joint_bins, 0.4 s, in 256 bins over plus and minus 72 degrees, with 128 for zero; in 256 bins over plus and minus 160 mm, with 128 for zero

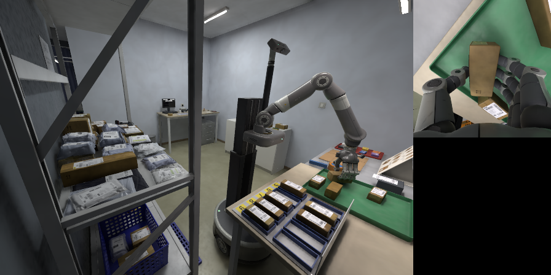R joints -27 41 3 106 -13 38 66, 522 264 912, 0 0 -100, 72 -69 0, 51, tips 0 -37 175, 30 37 178, 0 37 178, -30 37 178. Torso joints 847. Base. Camera 698 -1014 1434, -76 57 -31, 59 81 3

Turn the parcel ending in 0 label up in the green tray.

128 131 128 128 129 126 129 60 128 128 128 128 128 128 128 128 128 128 128 128 128 128 128 128
